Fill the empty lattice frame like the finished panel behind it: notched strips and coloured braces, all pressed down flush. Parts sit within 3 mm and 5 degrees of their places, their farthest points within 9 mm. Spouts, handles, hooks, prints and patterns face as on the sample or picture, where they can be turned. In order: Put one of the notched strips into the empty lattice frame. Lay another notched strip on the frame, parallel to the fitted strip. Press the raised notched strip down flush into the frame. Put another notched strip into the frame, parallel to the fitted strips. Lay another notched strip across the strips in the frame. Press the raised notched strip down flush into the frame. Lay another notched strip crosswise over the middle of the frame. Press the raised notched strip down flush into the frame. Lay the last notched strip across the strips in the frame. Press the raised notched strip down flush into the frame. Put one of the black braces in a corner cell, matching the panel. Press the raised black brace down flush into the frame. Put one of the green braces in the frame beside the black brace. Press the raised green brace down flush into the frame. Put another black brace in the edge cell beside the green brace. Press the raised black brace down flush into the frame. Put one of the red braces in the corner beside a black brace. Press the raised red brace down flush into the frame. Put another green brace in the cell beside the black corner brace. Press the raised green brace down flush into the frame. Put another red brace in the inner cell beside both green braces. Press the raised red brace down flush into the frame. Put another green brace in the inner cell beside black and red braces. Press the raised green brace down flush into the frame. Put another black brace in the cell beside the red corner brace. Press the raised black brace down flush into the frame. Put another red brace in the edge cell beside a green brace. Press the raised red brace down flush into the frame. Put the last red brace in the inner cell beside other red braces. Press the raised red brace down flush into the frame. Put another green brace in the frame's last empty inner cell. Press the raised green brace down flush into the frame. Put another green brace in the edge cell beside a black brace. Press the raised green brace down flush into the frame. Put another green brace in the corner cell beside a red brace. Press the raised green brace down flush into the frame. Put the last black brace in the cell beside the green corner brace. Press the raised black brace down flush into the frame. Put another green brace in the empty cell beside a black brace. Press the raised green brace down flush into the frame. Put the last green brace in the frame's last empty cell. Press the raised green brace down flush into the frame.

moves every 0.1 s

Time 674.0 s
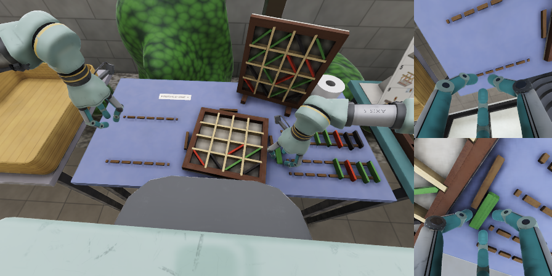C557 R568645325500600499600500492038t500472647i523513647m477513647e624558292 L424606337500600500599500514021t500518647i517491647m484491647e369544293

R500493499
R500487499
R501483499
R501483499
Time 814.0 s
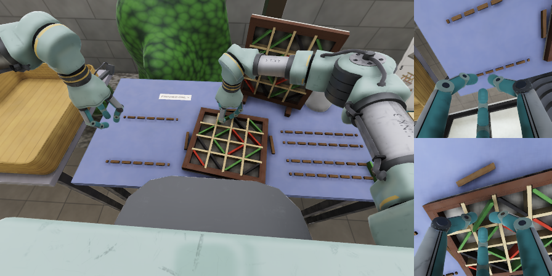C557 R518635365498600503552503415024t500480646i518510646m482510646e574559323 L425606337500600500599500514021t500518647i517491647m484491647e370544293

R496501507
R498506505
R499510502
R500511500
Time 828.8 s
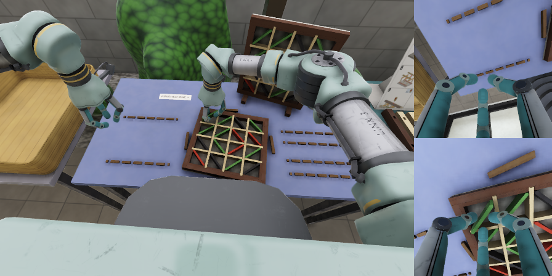C557 R503637368499600502554503416023t500480647i517510647m483510647e559560325 L425606337500600500599500514021t500518647i517491647m484491647e370544293

R499487501
R497490504
R496495506500501500500
R496500507
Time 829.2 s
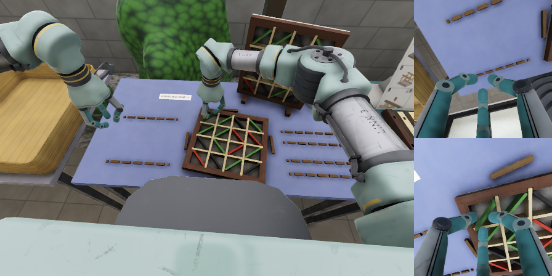C557 R502634370499600502554502416023t500480647i517510647m483510647e557558325 L425606337500600500599500514021t500518647i517491647m484491647e370544293

R498506504
R499510501
R500513499
R501516498i502501501
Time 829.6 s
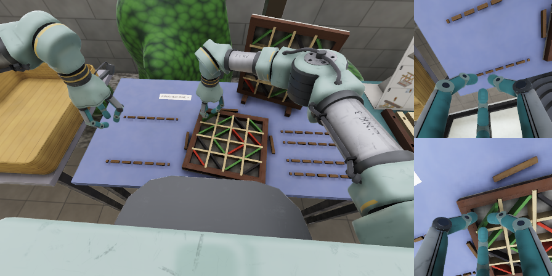C557 R501636371499600502553503415021t500480647i514508644m483510647e555559325 L425606337500600500599500514021t500518647i517491647m484491647e370544293

R501519498
R501521498i505503504
R502519499i509505506
R503516499i513507508
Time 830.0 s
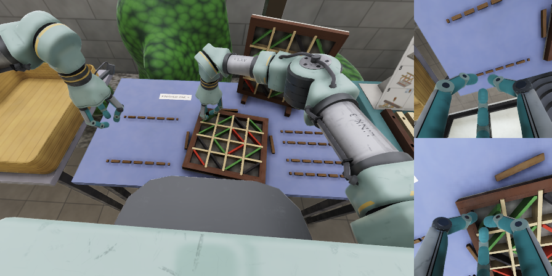C557 R501638372499600502554503416016t500480647i508505641m485511645e554562326 L425606337500600500599500514021t500518647i517491647m484491647e370544294

Ri515508509m498499501
Ri517510509m497498502
Ri519512510m496498503
Ri522513510m496497503
Ri524514511m495497503
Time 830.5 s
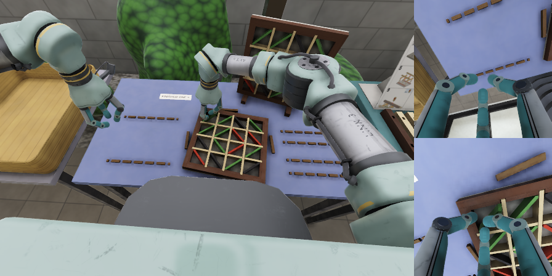C557 R501639372499600502554502416016t500480647i508504642m485512645e553562326 L425606338500600500599500514021t500518647i517491647m484491647e371544295

Ri526515511m494496503
R505513499i528517511
R505509499i530518511m493495503
R506505499i532518510
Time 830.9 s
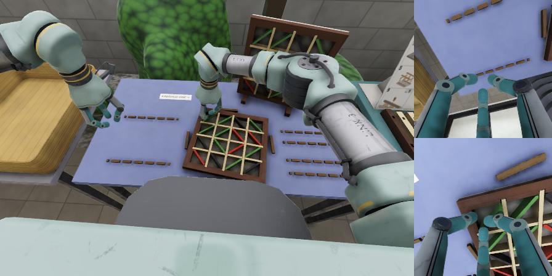C557 R501638372499600502554502416017t500480647i509506643m482510647e553562326 L425606338500600500599500514021t500518647i517491647m484491647e371544294

R506501498i534519510
R506497498i535518510m499499500
R505494498i532516508m503502499
R505494496501501498500t500501500i523513504m505502498
